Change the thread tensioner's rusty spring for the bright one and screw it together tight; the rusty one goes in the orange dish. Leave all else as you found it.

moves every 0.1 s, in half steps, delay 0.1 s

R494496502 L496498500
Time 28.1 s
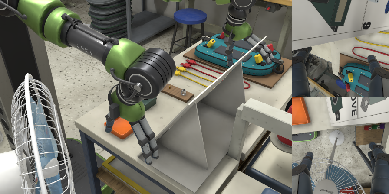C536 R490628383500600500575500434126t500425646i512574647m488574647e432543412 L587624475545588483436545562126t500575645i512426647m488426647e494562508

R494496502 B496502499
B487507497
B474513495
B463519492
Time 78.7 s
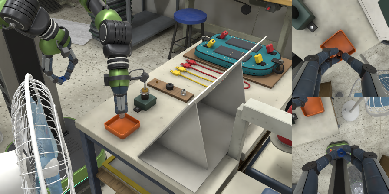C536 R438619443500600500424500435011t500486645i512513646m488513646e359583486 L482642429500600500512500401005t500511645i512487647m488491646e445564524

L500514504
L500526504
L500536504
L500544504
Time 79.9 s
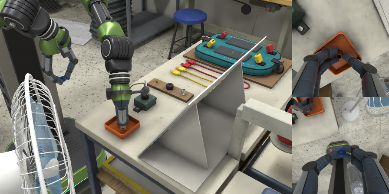C536 R438619443500600500424500435011t500486645i512513646m488513646e359583486 L482654430500600500512500401008t500513646i512485647m488490647e448558517

Lt500505500i500496500m500493500
Lt500503500i500499499
hold
hold
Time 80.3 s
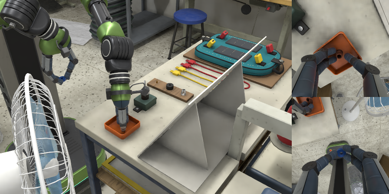C536 R438619443500600500424500435011t500486645i512513646m488513646e359583486 L482654430500600500512500401018t500518646i512482647m488484647e448558517

L498494504
L498482502
L500464502
L500436502
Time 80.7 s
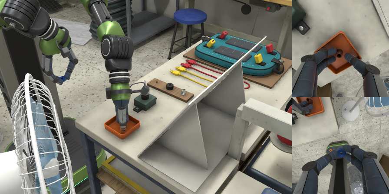C536 R438619443500600500424500435011t500486645i512513646m488513646e359583486 L482653429500600500512500401019t500518646i512483646m488482647e448558518

L500410504
L504388510
L513376516t500504500i500497500m500497500
L537382535500498500500
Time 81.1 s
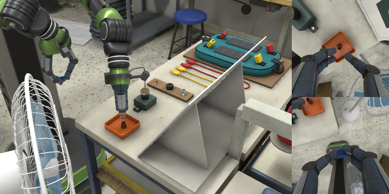C536 R438619443500600500424500435011t500486645i512513646m488513646e359583486 L483638430500600500512500401019t500518646i512482646m488482647e445565524

L560400552i500497500
L584432571
L597462581
L605482587
